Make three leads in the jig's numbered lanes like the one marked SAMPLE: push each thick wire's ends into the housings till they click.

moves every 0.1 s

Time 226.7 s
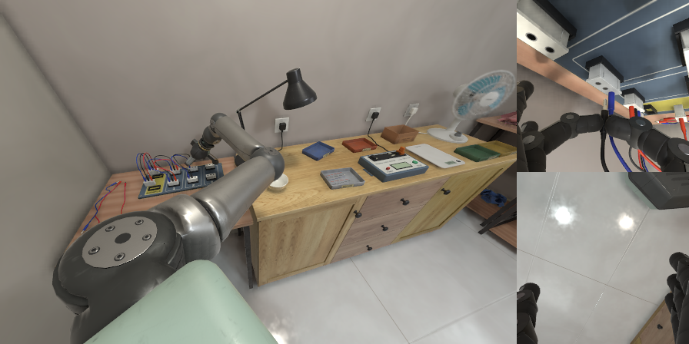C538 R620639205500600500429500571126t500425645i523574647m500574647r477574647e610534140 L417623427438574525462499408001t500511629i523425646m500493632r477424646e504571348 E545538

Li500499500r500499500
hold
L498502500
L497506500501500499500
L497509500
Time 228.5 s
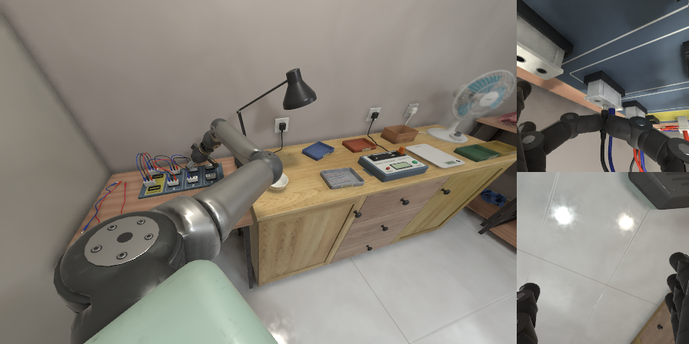C538 R620640205500600500429500571126t500425645i523574647m500574647r477574647e610534140 L416628427438574526462500408001t500512629i523423645m500493632r477422645e503574348 E545538

Lt500501500
Lt500502500m500498500
Lt500504500i500498499m500496500r500499499
Lt500505500i500491496m500493499r500491495
Lt500503500i500486493m500495499r500483491
Lt500501500i500486492m500497499r500485491
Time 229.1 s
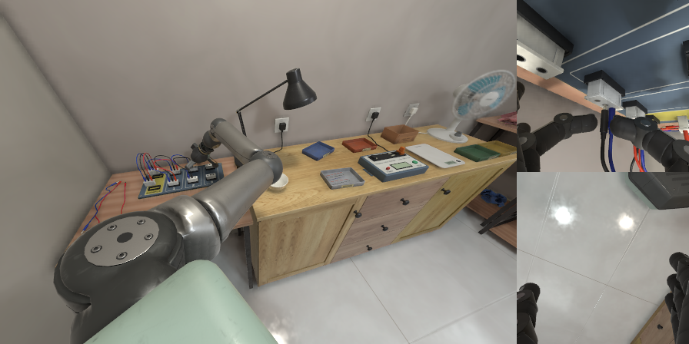C538 R620639205500600500429500571126t500425645i523574647m500574647r477574647e610534140 L416628427438574526462500408012t500516629i523415641m500487631r477414641e503574348 E545538

Li500487491r500488492
L498495500500500498500i500488491r500491493
L497492500499500497500r500492494
L496490500498500497500i500495496e494487505
L496491500499500497500i500498498r500498498e494487506
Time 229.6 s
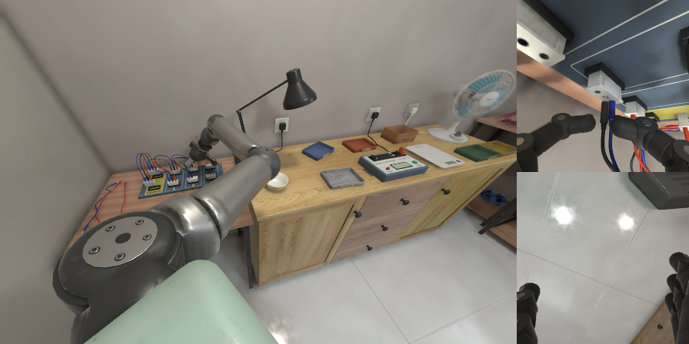C538 R620639205500600500429500571126t500425645i523574647m500574647r477574647e610534140 L415625427440576525462500408013t500516629i523399630m500486631r477398630e501570350 E545538

Le497491504
L499498499500500499500i500499499
Lr500497497
Lt500498500m500502500r500497497
Lt500495500m500506500
